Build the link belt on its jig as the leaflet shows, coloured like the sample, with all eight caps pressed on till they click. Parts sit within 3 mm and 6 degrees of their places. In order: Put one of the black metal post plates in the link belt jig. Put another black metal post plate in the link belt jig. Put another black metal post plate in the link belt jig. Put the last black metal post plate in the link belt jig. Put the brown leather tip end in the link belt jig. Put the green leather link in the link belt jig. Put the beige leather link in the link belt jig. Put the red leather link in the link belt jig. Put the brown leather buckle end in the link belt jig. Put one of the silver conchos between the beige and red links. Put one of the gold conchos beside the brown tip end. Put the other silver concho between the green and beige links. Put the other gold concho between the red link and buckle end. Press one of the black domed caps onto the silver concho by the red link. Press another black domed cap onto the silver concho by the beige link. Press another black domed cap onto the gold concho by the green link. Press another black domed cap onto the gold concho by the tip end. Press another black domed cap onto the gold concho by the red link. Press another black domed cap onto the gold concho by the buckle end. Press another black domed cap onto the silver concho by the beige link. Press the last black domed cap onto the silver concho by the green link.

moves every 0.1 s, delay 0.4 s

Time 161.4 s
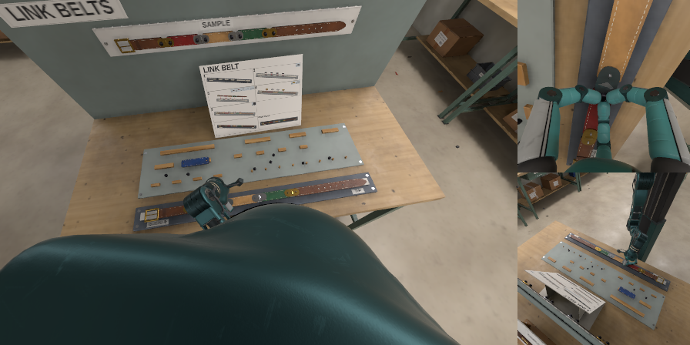C562 R466679311500600500492500400007t500486636i512507636m492504636e506645248 E519562

Ri489495493
Ri489495493
Rt500505497i492496495m505497497
R499502500t500502499i497499498m502499499
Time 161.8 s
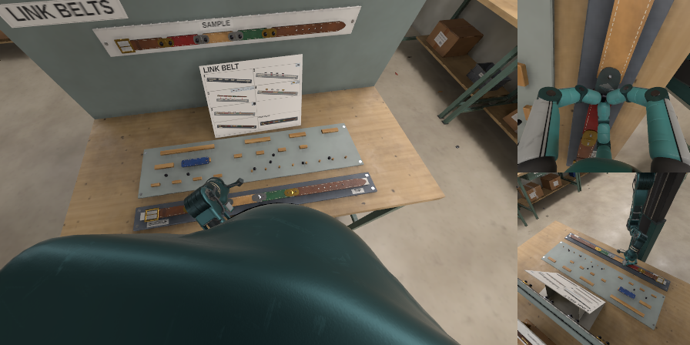C562 R466679312500600501492501400008t500486635i512507635m492505635e506645249 E519562

R499500500t500499500i501500500m499500500
R499499500t500498500m499501500
R500497500i501501500m498501500
R500495500
R500493500
R500491500t500500501i500500501m496502501
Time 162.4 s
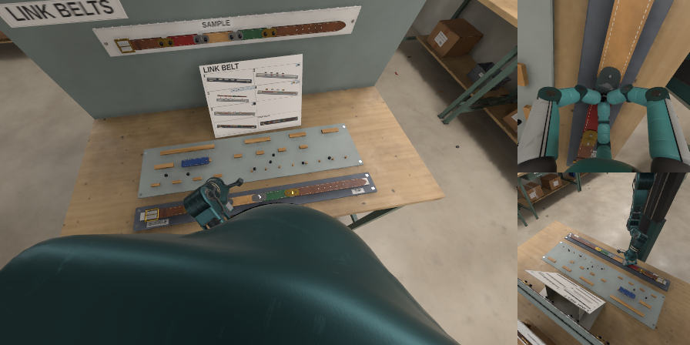C562 R466679311500600500492500400009t500486635i513507635m492505635e506645248 E519562

R501489501500501500500m496502501
R505491506500504500500i500500501m496502501
R510493513500507500500
R516497521499511500500t500499500i501500500
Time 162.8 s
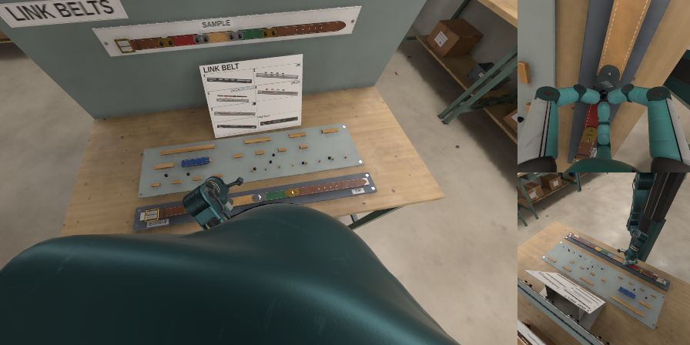C562 R466677311500600500492500400011t500484635i513508635m490506635e506645249 E519562

R520499526500515500500
R523500530500517500500
R524500531500517499500
R525500532500517499500
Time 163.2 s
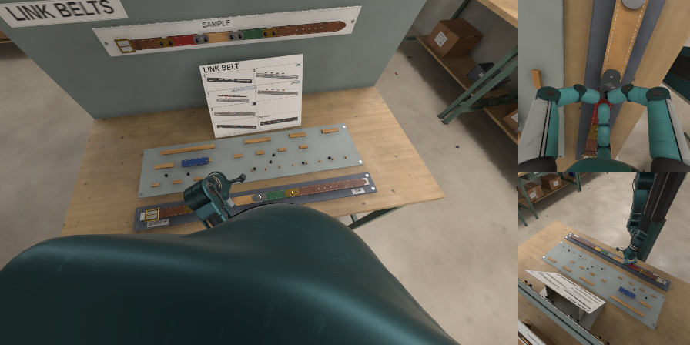C562 R468673315500600500485500401015t500484636i514508636m486508636e504645251 E519562

R525500532501518499500
R525499532501518500500
R524500531500517500500
R524501531500517499500
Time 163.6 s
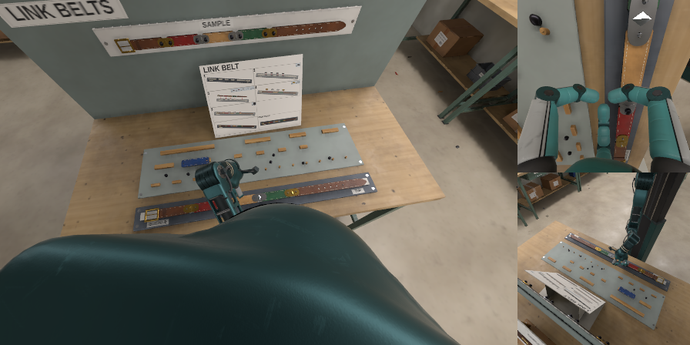C562 R478673327500600499462499407016t500483636i514508636m486508636e501644258 E519562

R524502531501517499500
R521505527501515499500
R517509522501512500500
R511509514500508500500
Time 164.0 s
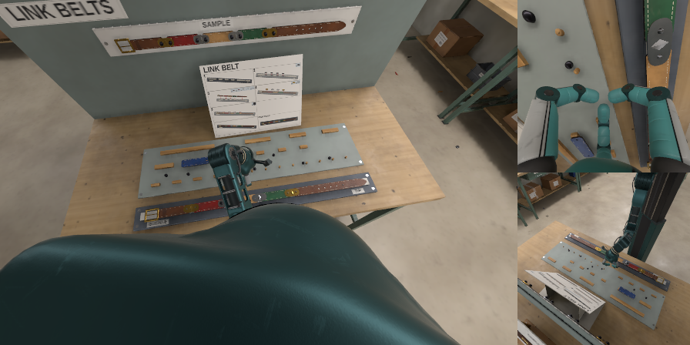C562 R488673340499600499440499420016t500483636i514508636m486508636e499642268 E519562

R507506508500505500500
R503503504
R501502502
hold
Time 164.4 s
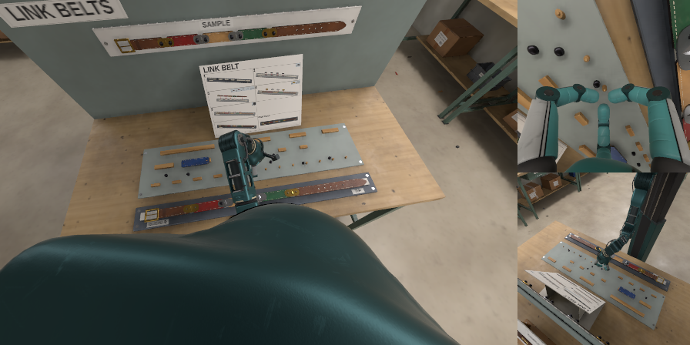C562 R496676351500600500425499433016t500483636i514508636m486508636e499639278 E519562

hold
hold
R500506500
R501512501
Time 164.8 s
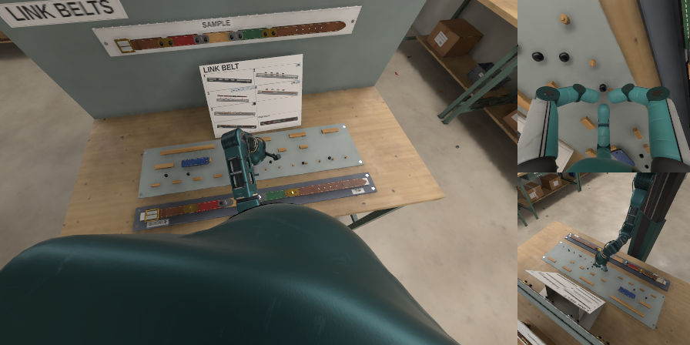C562 R497678353500600500423500436016t500483636i514508636m486508636e499638280 E519562

R501515500
R501514500t500502500i499499500m501499500
R500511500t500502499i498499499m503498498
R500507500t500502500i499499500m501499500
R500504500t500502499i497498498m503498498
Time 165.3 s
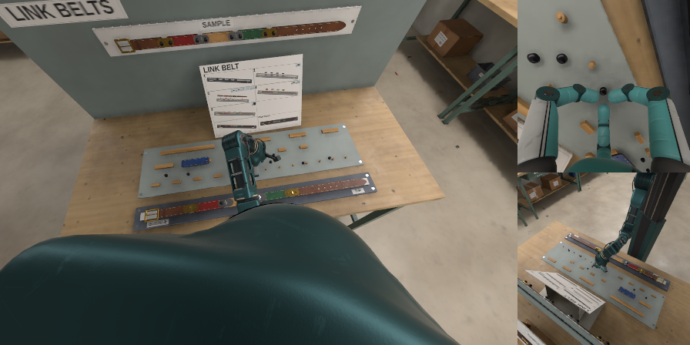C562 R497681353500600500424500436016t500483636i514508636m486508636e499638279 E519562

Rt500500501i500500501m499500501
R500500500
Rt500501501m501499501
Rt500505500m504498500
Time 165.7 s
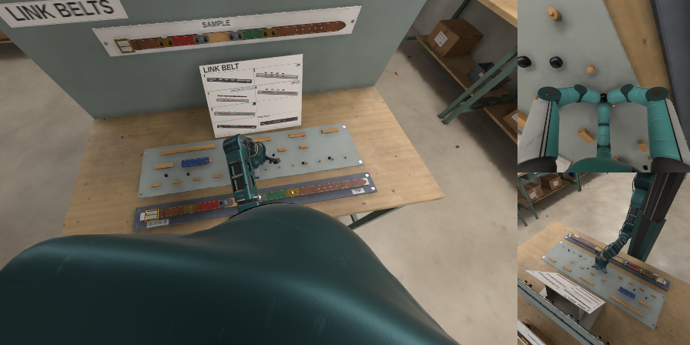C562 R497685353500600500424500436012t500485636i513507636m488507636e499639279 E519562

hold
Rt500500499i499500500m501500500
Rt500501498i495497497m504498497
Rt500504496i491495494m507496494
Rt500507495i489494492m510495492
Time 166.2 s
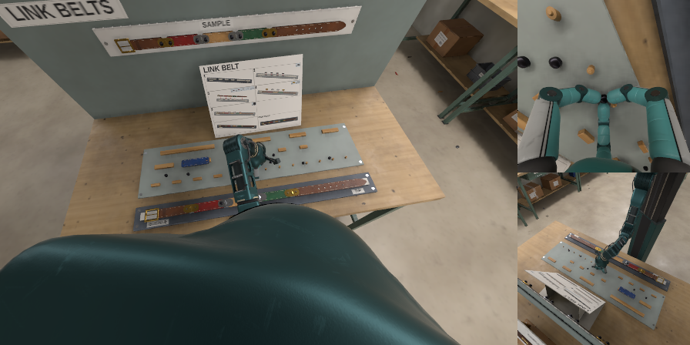C562 R497685353500600500424500436010t500487637i513507636m489506636e499639278 E519562

Rt500505496i492495494m507496494
Rt500504498i493496495m506497496
hold
hold
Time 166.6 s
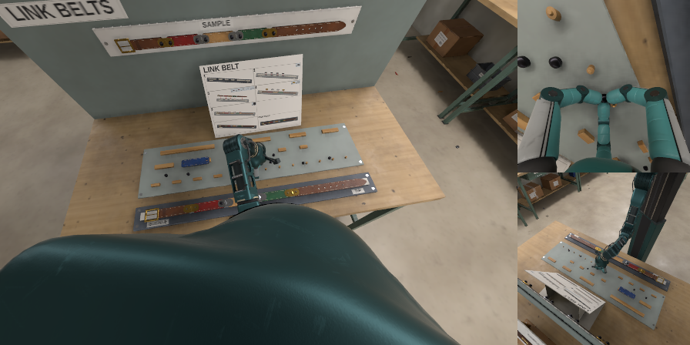C562 R497685353500600500424500436008t500488636i512507636m490506636e499639278 E519562

R500497500
R500493500
R500490500
R500488499
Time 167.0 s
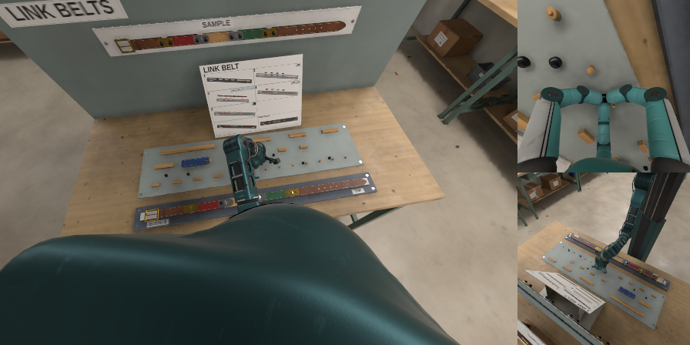C562 R497685353500600500424500436007t500488635i512507636m490506636e499639278 E519562

R500484497
R500481492
R501481482
R501484471
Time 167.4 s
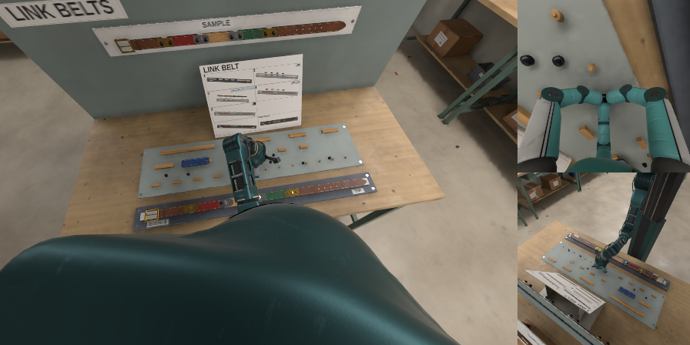C562 R497683353500600500424500436007t500488636i512507636m490506636e499639279 E519562

R501490462i492495494m507497495
R501497457t500505497i491495493m508496494
R501501455t500506496i490494492m509495493
R501501456
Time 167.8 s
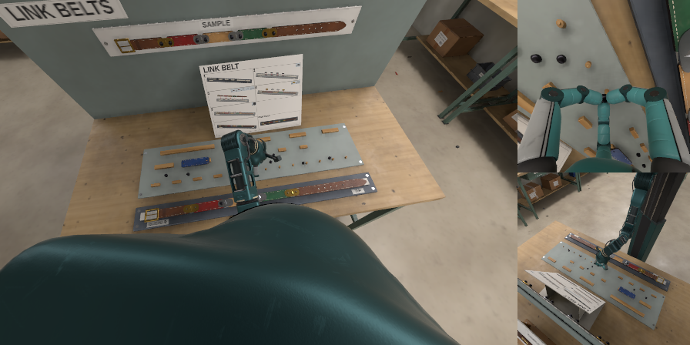C562 R497675349500600500424500436007t500488636i512507636m490506636e499639277 E519562

R501502462
R501503469m509496493
R500503479t500504497i491495493m508496494
R500502488t500503498i493496494m506497495
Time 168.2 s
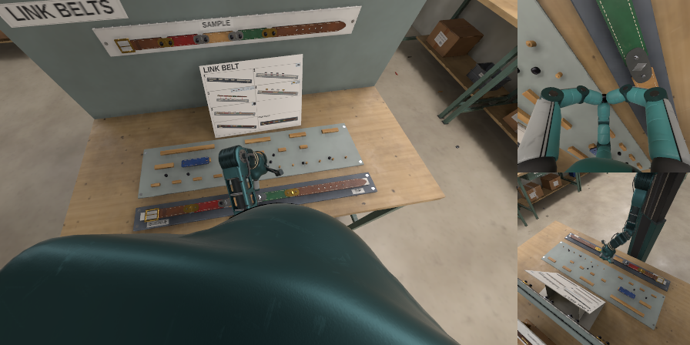C562 R498673332500600500424500436007t500488636i512507636m490505636e502643264 E519562

R500501495m506497495
Rm506497495
Ri493496495m506497496
hold
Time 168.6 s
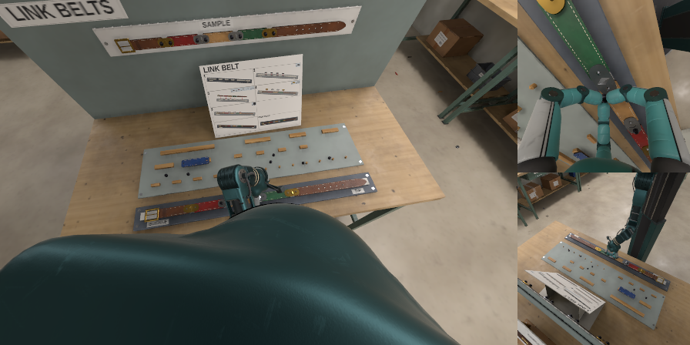C562 R498674319500600500424500436007t500488635i512507636m490505636e505645252 E519562

hold
hold
hold
R500504500
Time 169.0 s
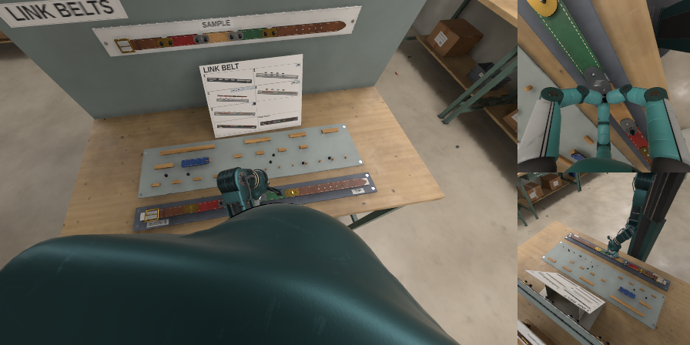C562 R498674318500600500424500436008t500488635i512507636m490506636e506645251 E519562

R500508500
R500509499
R500507500
R500505500
R500505500
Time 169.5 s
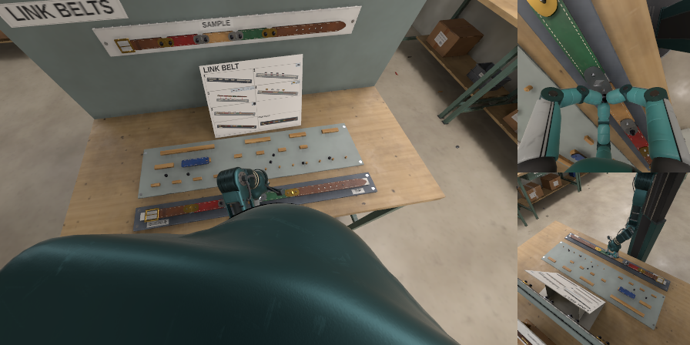C562 R498675318500600500424500436007t500488635i512507636m490506636e506645251 E519562

R500504500t500503499m506498496
R499504500m507498496
R499505500i492495494m507497495
R500506500t500504498i491495493m508497494
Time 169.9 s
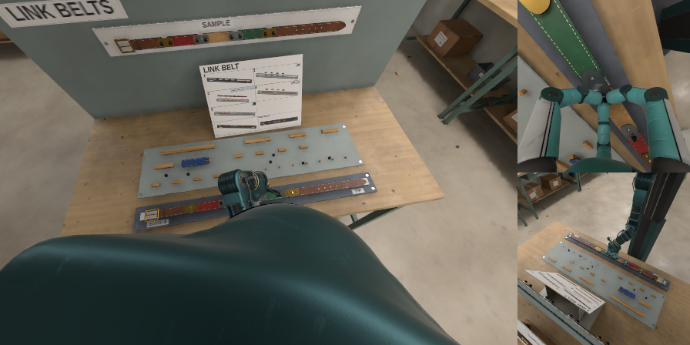C562 R498678318500600500424500436007t500488635i512507636m490506636e506645249 E519562

R500505500500500500500t500505497i490494493m509496494
Rm509496494
R499504500m509496494
Rm509496494
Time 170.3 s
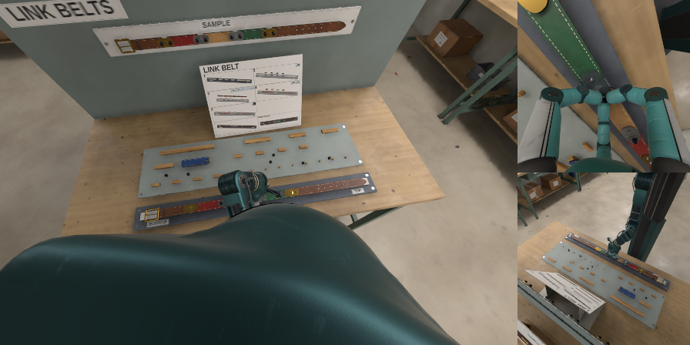C562 R498679318500600500424500436008t500488636i512507635m491505635e506645249 E519562

Rt500504498i492495495m507497496
R499502500t500501500i497498499m503499499
R499500500t500499500i501500500m499500500
R499499500t500498500m499501500
R500498500t500498500i502501500m498501500
R500495500
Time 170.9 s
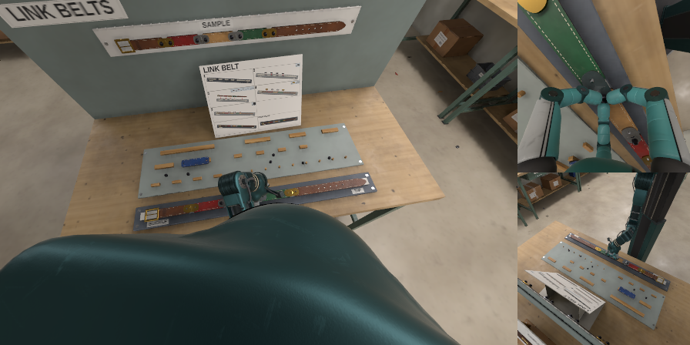C562 R498679318500600501423500436008t500488635i512507635m490505635e506645249 E519562

R500493500t500499500
R500490500t500499500m498501500
R500489502t500498501m498501501
R504491510i500500501m498501501
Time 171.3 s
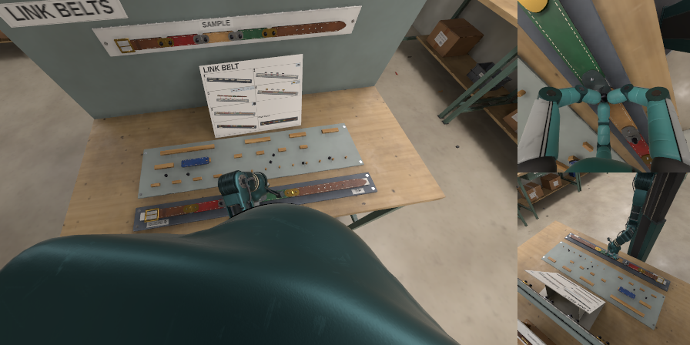C562 R498678318500600500424500436011t500486636i513508635m489506635e507645249 E519562

R508494521m498501501
R513497533
R516499542
R519500548
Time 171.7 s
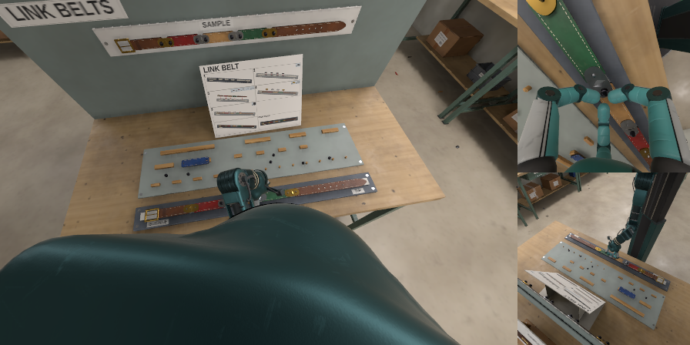C562 R498674318500600500424500436014t500484636i514508636m487507636e506645250 E519562

R519500550
R519500551
R519501550
R517505542501500499500
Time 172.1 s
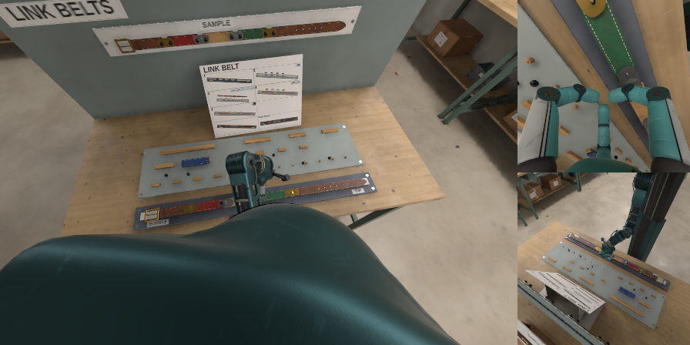C562 R504673333500600500424499436016t500484637i514508636m486508636e504644261 E519562

R513509533
R508510521
R504507512
R501504504
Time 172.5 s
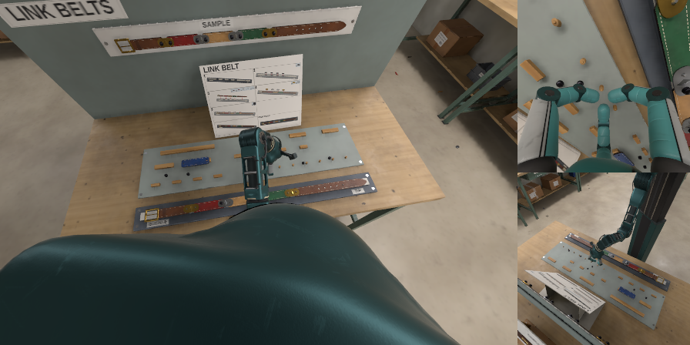C562 R511674353500600499424499436016t500484637i514508636m486508636e504639278 E519562

R500501502
hold
hold
hold
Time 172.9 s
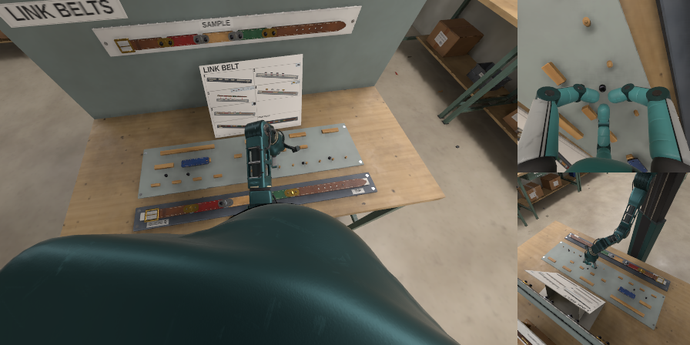C562 R514677361500600500424500436016t500484637i514508636m486508636e505636286 E519562

R500506499
R500512499
R500515499
R500514500t500501500
R500512500t500503498i497498498m503498498
R500508500t500502500i499499500m501499500
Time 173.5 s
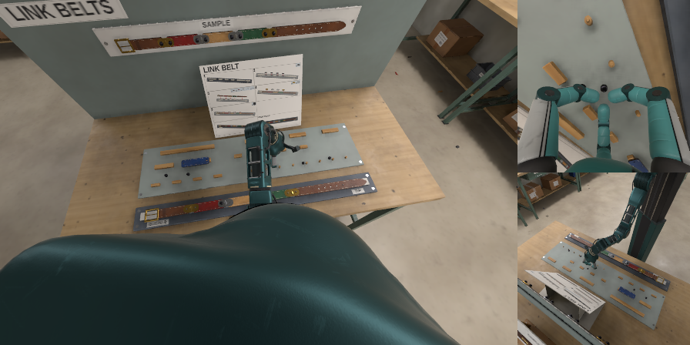C562 R514678361500600500423500436016t500484637i514508636m486508636e505636286 E519562

Rt500503499i496498498m504498498
R500501500t500500501i500500501m500500501
hold
Rt500504500i497498501m503498501
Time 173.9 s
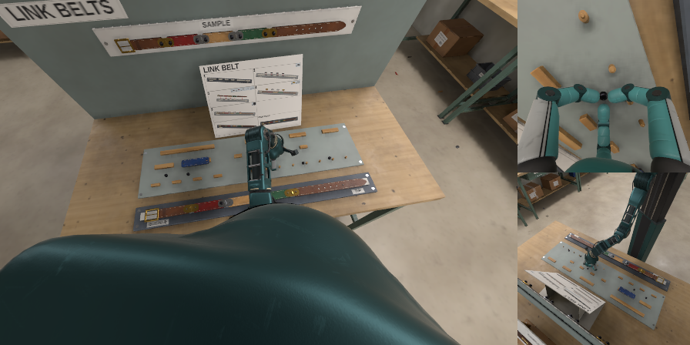C562 R514684361500600500424500436014t500485636i513508636m486508636e505636285 E519562

hold
Rt500499500i498499500m504498500
Rt500501499i497498498m502499498
Rt500505496i494496494m506496494
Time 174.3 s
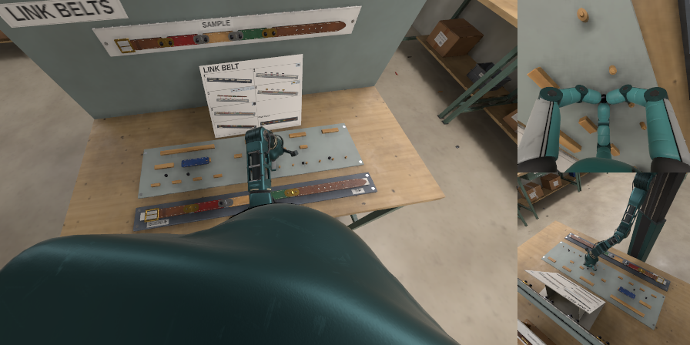C562 R514685361500600500424500436011t500486636i512507636m488507636e505636285 E519562

Rt500508495i490494492m509495492
Ri491495493
Ri490494492
hold
hold
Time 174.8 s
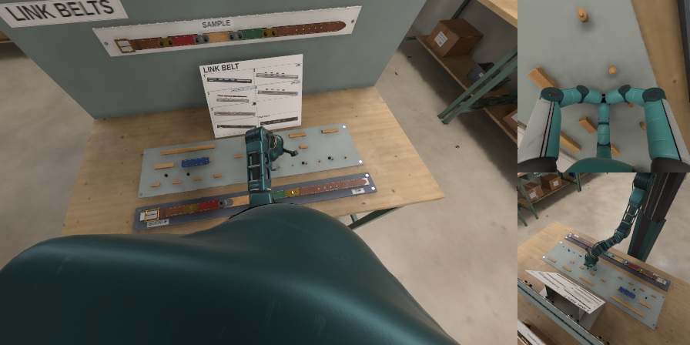C562 R514685361500600500424500436007t500488636i510506636m490506636e505636285 E519562

R500497500
R500493500
R500490501
R501487500
R502483496
R504479491
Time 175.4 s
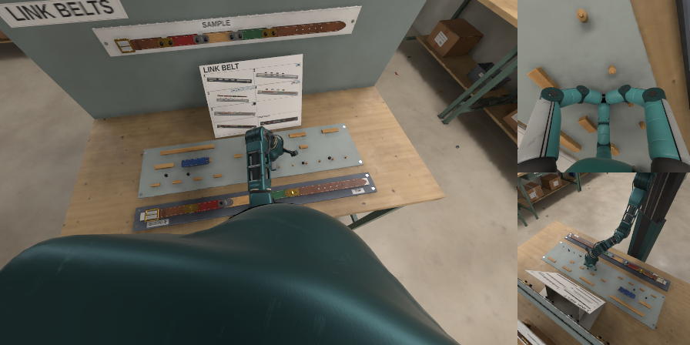C562 R514684361500600500423500436007t500488636i510506636m490506636e505636285 E519562

R508481479
R513486467
R517492457
R520497453
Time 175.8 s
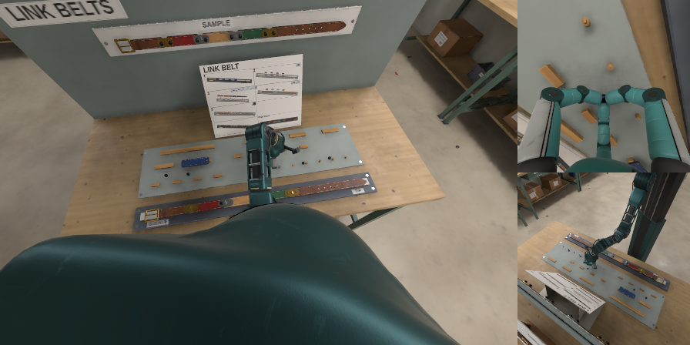C562 R515678360500600500423501436007t500488636i510506636m490506636e505636285 E519562

R520500451
R519501452
R516502459
R514503467
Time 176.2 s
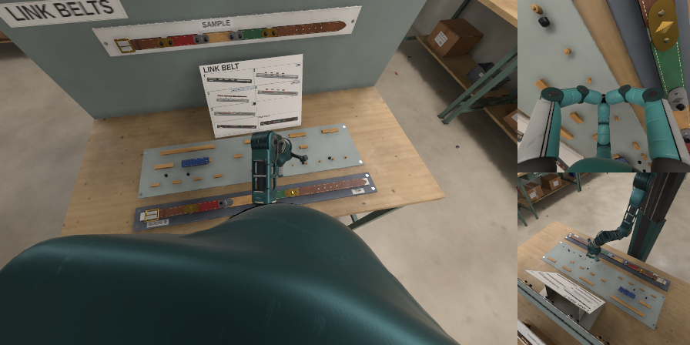C562 R521673346500600501424501436007t500488636i510506636m490506636e507640276 E519562

R509503478
R505502487
R502501495
R501501498
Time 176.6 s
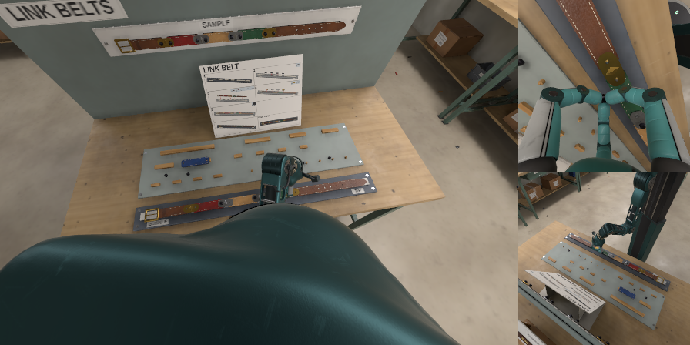C562 R528673328500600501424501436007t500488636i510506636m490506636e508644259 E519562

hold
hold
hold
hold
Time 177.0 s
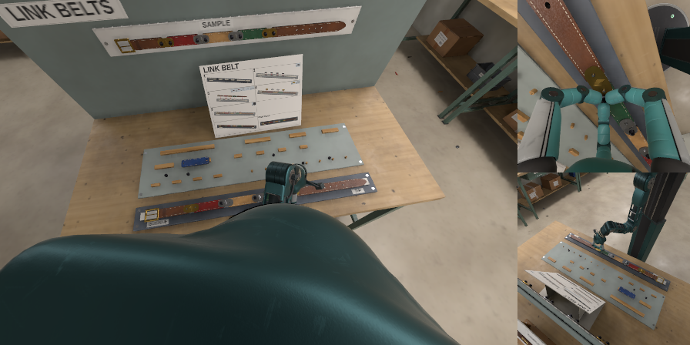C562 R530674323500600500424500436007t500488636i510506636m490506636e508645253 E519562

hold
R500504500
R500508499
R500509499
R500507500
R500505500
R500505500
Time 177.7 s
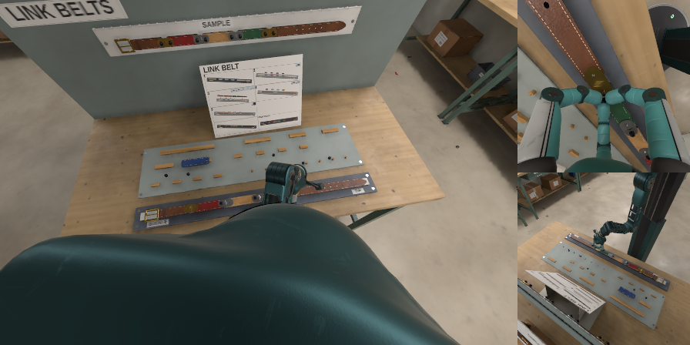C562 R530675323500600500424500436007t500488636i510506636m490506636e508645252 E519562

R500505500
R500505500
R500505499
R500506500
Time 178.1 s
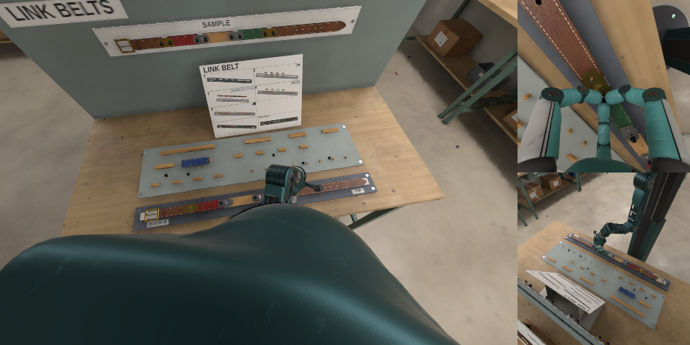C562 R530678323500600500424500436007t500488636i510506636m490506636e507645251 E519562

R500506500
hold
hold
R499503500t500504498i495496497m505497497
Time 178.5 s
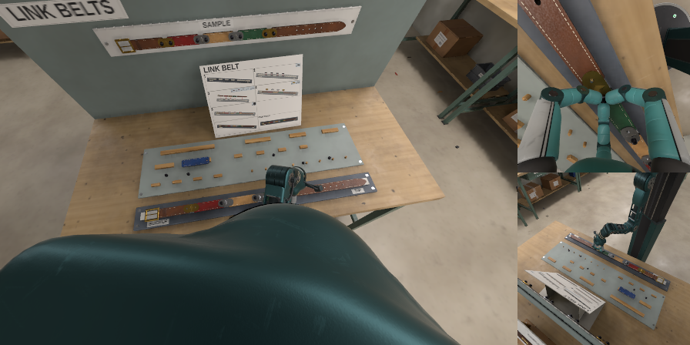C562 R531679324501600501424501436007t500488636i510506636m490506636e508645251 E519562

R499501500t500500501i499500500m501500500
R499500500t500499500i501500500m499500500
R499499499t500498500i502501500m498501500
R499496499t500497500i502501500m498501500
R500493500t500498500i502501500m498501500
R500490500m498501500
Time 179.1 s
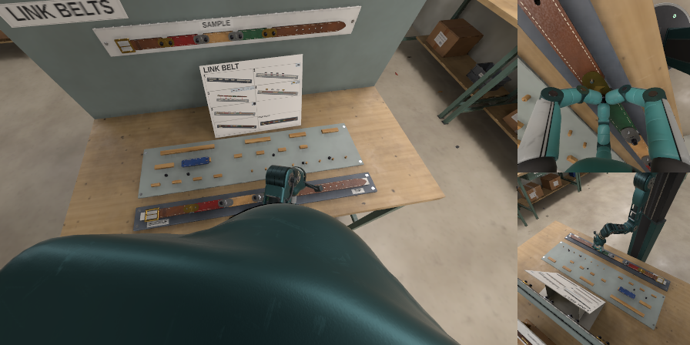C562 R530679323501600500423501436007t500488636i511506636m490506636e507645251 E519562

R502489501t500499500i501501500
R508491507
R516494514
R525497522
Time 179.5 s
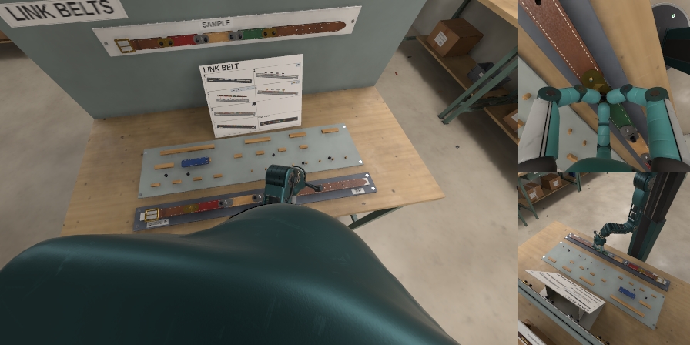C562 R530677323500600500424500436012t500485636i513507636m488507636e508645251 E519562

R532498529
R537499533
R539500534
R540500534
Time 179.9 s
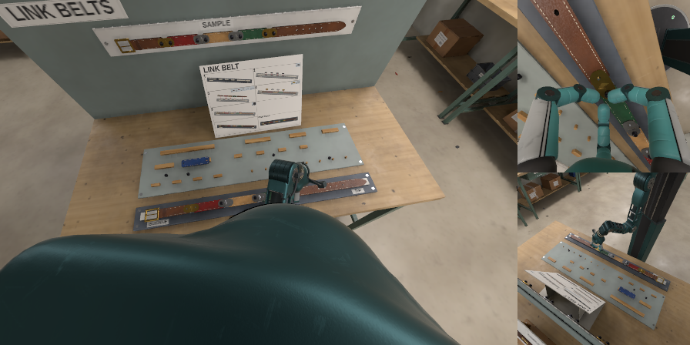C562 R533674326500600500424500436015t500484636i514508636m487508636e509644256 E519562

R539500534
R540499534
R539500534
R539500534
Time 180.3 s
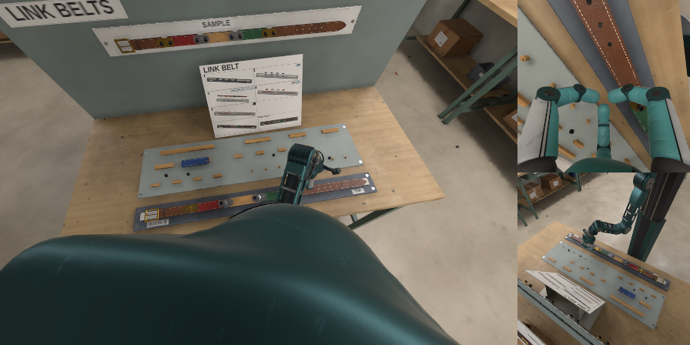C562 R547673338500600500424500436015t500484636i514508636m486508636e515642270 E519562

R538502533
R533506529
R525509522
R515509514
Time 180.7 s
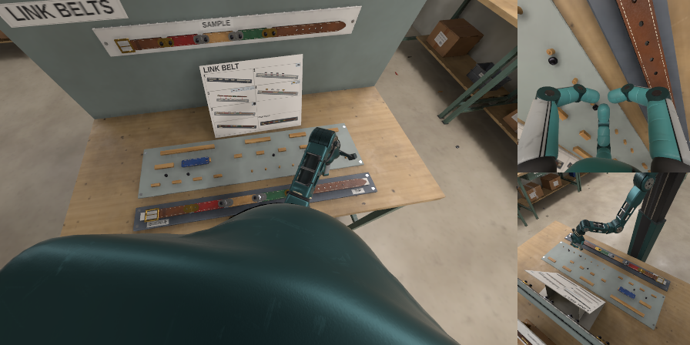C562 R564673353500600499424499436015t500484636i514508636m486508636e524635284 E519562

R508507508
R503504504
hold
R501501500
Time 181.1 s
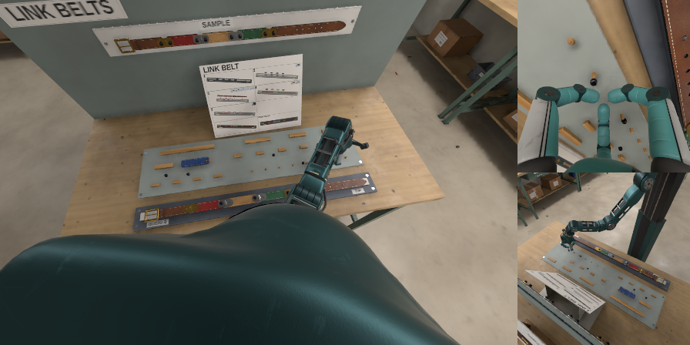C562 R577675364500600499424499436015t500484636i514508636m486508636e533625296 E519562

hold
hold
hold
R500506500
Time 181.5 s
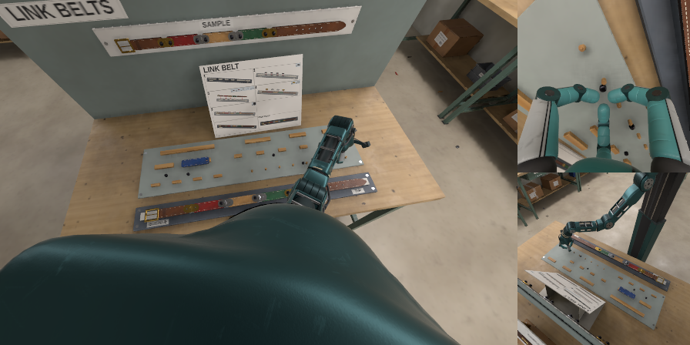C562 R579677367500600500423500436015t500484636i514508636m486508636e534623298 E519562

R500512500
R500515500
R500514500
R500511500t500503498i497498498m503498498
